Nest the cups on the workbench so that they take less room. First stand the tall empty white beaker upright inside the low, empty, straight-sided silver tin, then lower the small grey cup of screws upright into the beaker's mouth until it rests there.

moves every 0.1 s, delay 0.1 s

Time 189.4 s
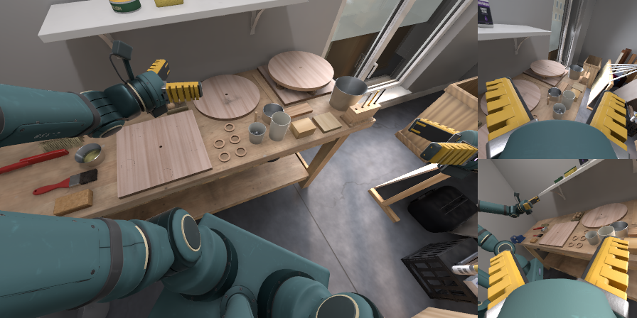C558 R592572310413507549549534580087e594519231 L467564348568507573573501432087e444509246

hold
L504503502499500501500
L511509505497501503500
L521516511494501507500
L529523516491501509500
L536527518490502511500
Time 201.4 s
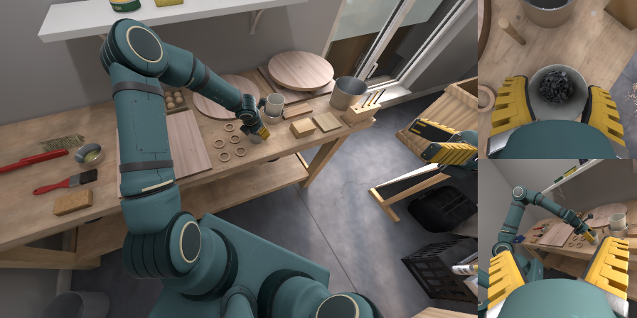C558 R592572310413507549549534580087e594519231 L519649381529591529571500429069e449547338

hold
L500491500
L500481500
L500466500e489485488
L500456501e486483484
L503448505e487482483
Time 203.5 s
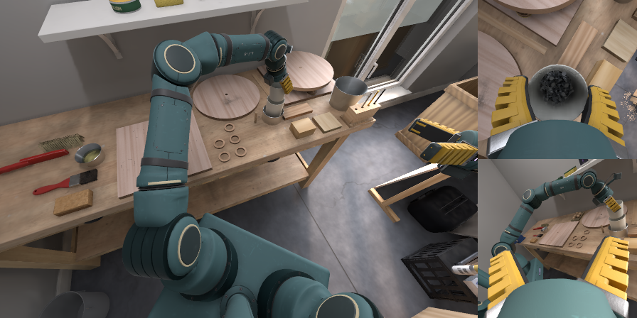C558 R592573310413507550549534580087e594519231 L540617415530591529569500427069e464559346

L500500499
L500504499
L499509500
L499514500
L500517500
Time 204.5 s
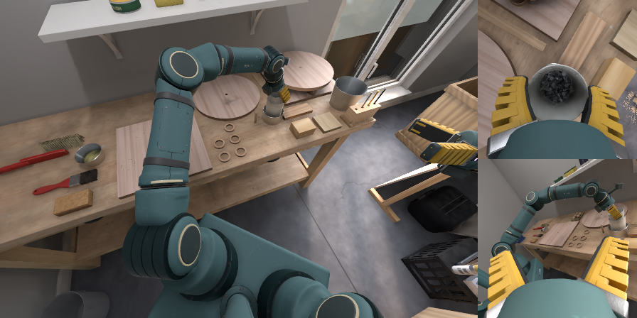C558 R592573310413507549549534580087e594519231 L540629415530591529569500427069e464564348

L500509499
L500505500
hold
L500504500
hold
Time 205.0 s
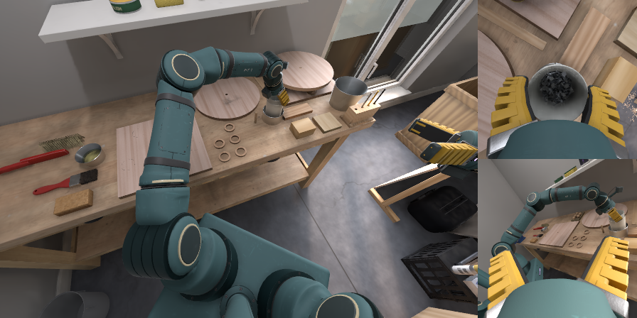C558 R592573310413507549549534580087e594519231 L540632416530591529569500428069e464566348

L500504500500500500515
hold
hold
hold
L500498499
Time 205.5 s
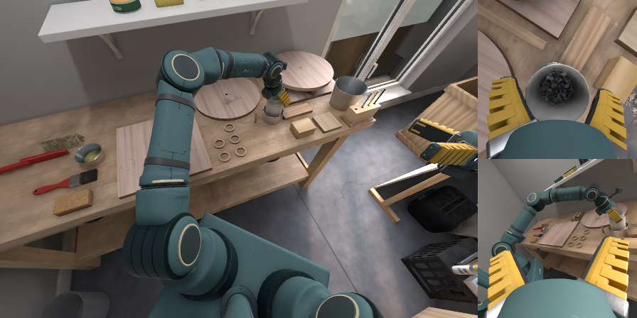C558 R592573310413507549549534580087e594519231 L540633415530591529569500428086e464566348

L498489498
L496478496
L490466491
L484460484
L477461478
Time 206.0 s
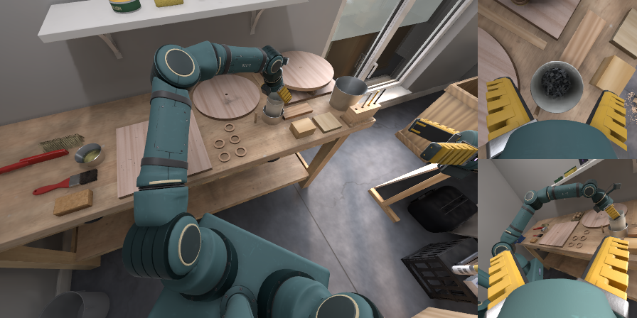C558 R592573310413507549549534580087e594519231 L538625413530591529569500428087e461561346

L474469476
L478477480
L484484485
L492492492
hold
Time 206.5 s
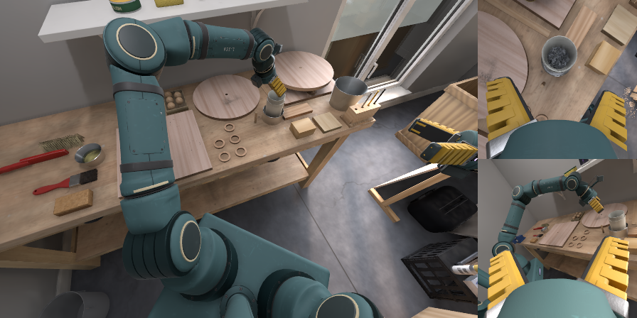C558 R592572310413507549549534580087e594519231 L528610403530591530569500428087e449547337

hold
hold
L500500500
hold
hold
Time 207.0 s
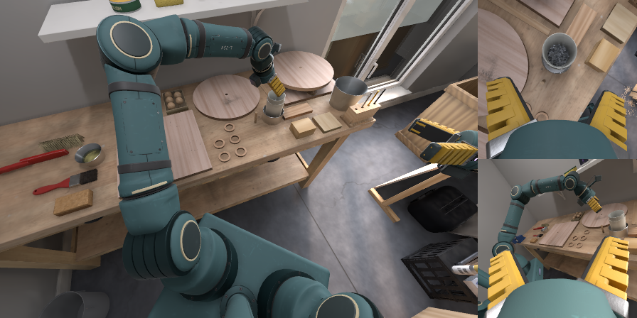C558 R592573310413507549549534580087e594519231 L527610403530591529569500428087e448546337

hold
hold
hold
hold
hold
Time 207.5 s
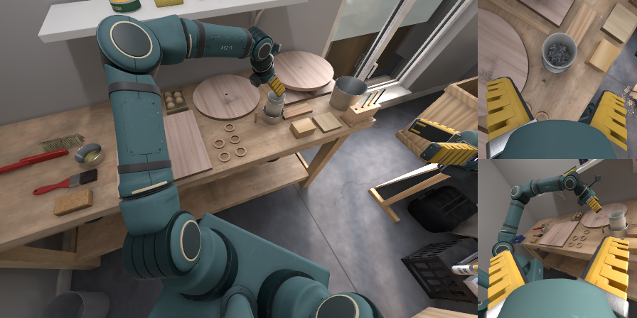C558 R592573310413507549549534580087e594519231 L527610403530591529569500428087e448546337

done
